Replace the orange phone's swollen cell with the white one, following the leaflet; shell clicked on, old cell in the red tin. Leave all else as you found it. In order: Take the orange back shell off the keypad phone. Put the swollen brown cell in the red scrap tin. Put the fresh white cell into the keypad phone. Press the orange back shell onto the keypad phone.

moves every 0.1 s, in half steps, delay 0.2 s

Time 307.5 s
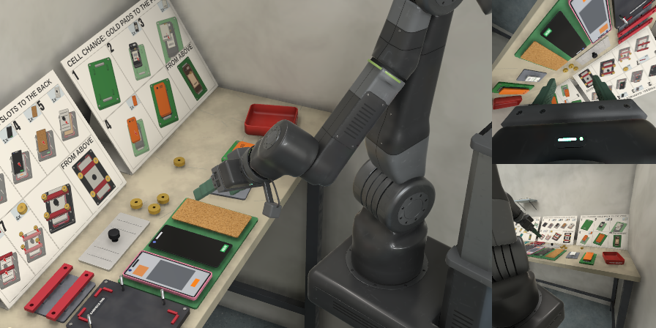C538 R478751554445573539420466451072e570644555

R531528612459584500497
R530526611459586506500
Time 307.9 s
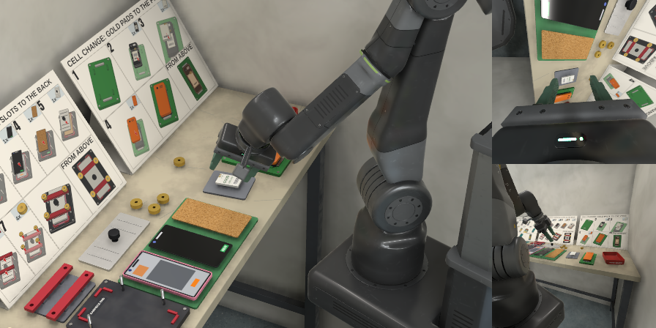C538 R485757578469587539410460516062e570644552

R527524611463592514500
R526526612465592518500
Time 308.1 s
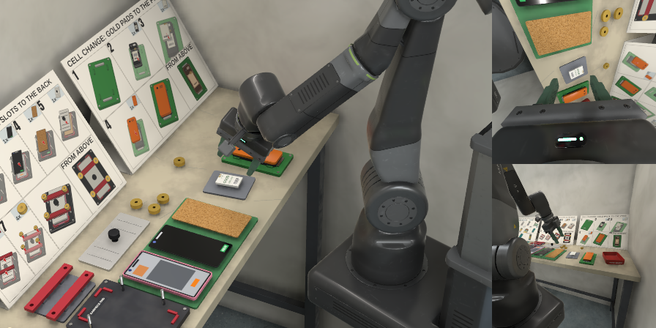C538 R488760589477591535422461549062e567643551

R523528616466592524500
R520532616466592527500
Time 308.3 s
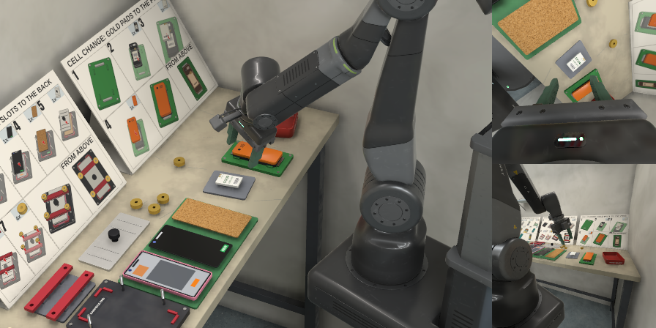C538 R491762601482594528446467577062e561643551

R518536612469588526500
R518540599471578523500
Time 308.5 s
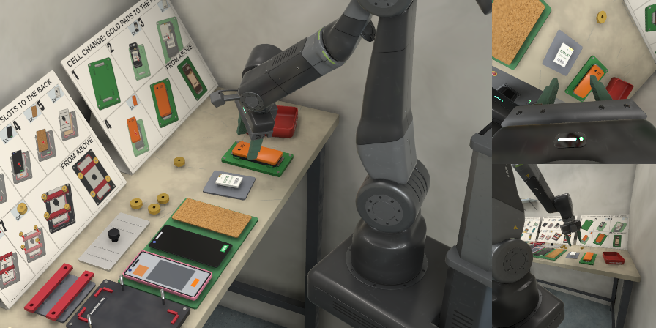C538 R493765613481596522478474594062e554644555

R516540582477566520500
R511532560483548515500
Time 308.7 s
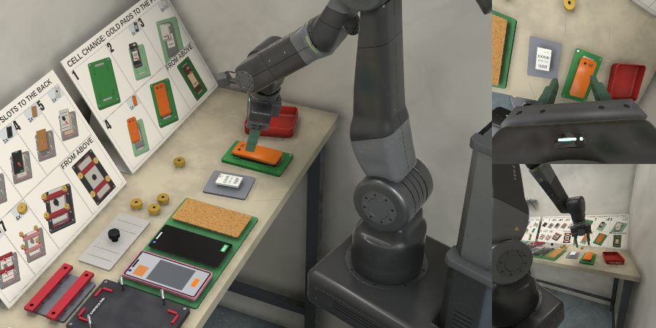C538 R495770624478596517510485598062e548645562

R507522539490530510500
R505512519493516505500
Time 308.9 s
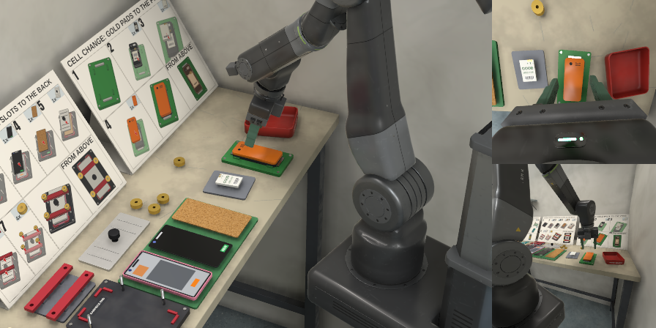C538 R497774632475596514533495594062e543647570

R502504507
R500500500500502500500
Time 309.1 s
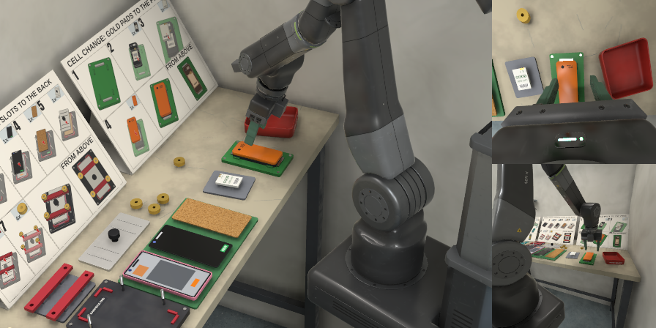C538 R497776636473595513541499591062e541648574

hold
R501498498500500500497
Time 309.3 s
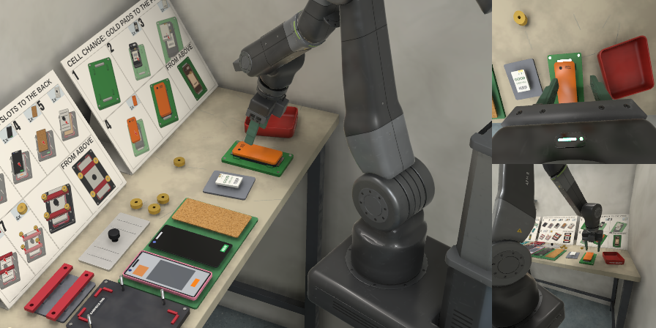C538 R498776636473595512542500591062e541649576

R501502493500500500497
R501510483
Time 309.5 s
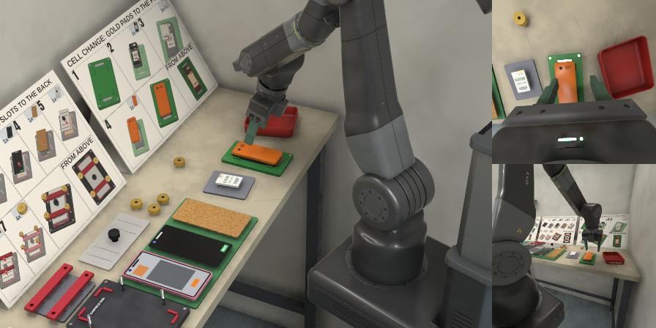C538 R497776636473595513543500590062e541649576

R500522474
R502532471
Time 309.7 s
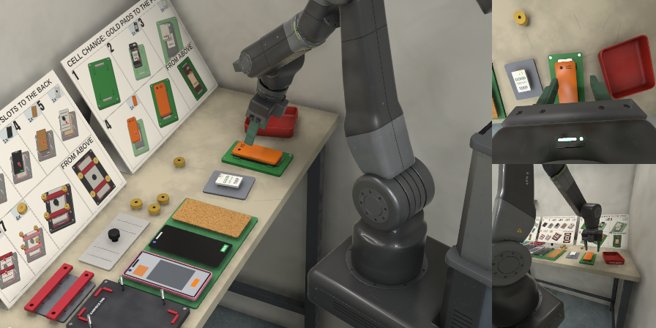C538 R497777635473595513543500590060e541649575

R502534478
R500528490
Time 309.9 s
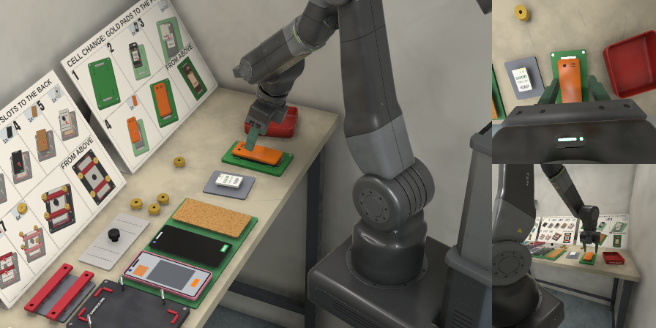C538 R497779633473595513543500590059e540649575

R500516497
R501506498
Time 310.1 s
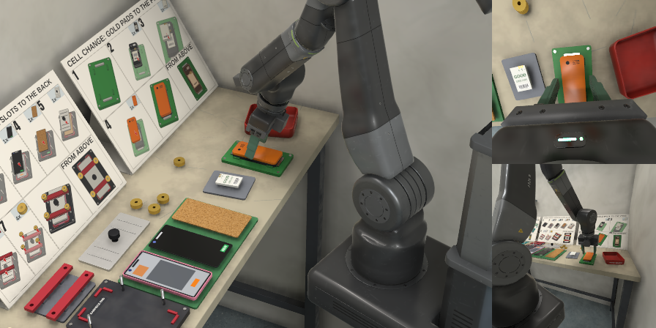C538 R497783631473595513543500590059e538650577

hold
R501498498501502498460
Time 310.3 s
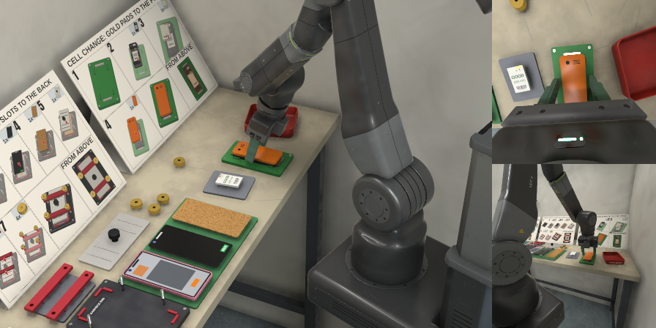C538 R497785631473595513543500590059e536650578

R500498500501502498460
R500498500500500500460
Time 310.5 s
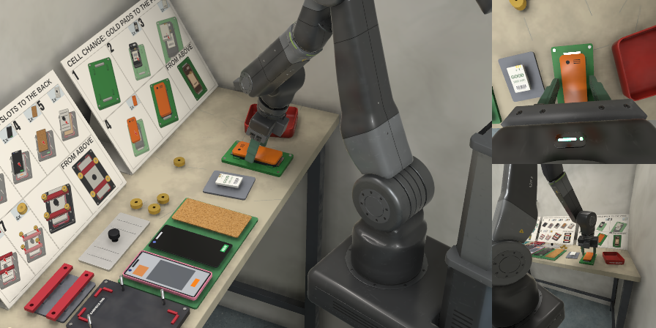C538 R498785630473596513543500590059e536650578

hold
R501500498500500500460
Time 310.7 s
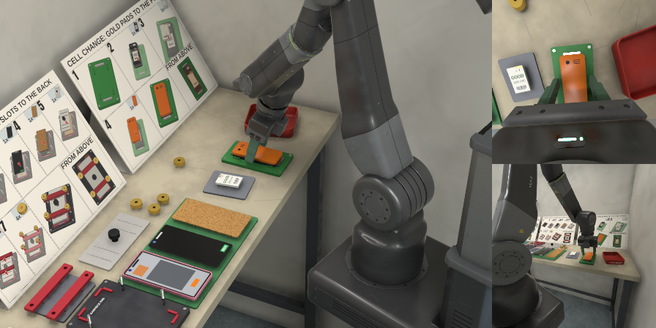C538 R497785631474596513544500590059e536650578

R501500498500500500490
R501500498500500500490
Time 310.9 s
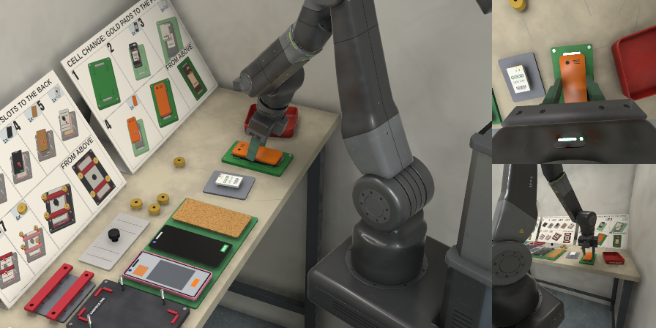C538 R497785631474596513543500590047e536650578

R501500498500500500490
hold
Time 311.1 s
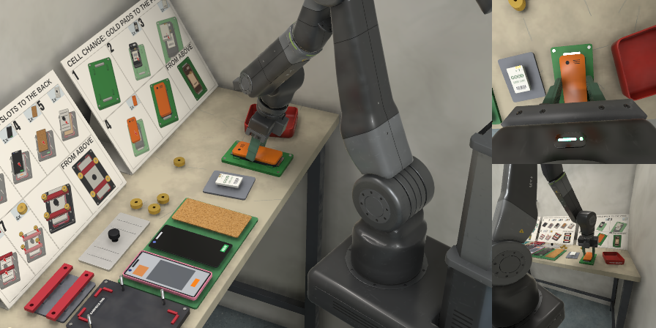C538 R497785631474596513543500590047e536650578

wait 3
R501492498
R500486500
R493478502
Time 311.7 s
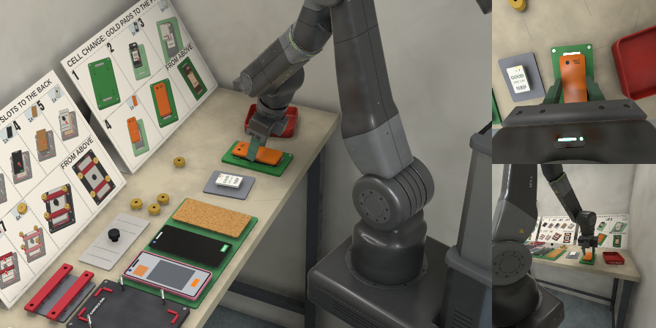C538 R497785631474596513543500590047e536650578

R481478508
R457482519
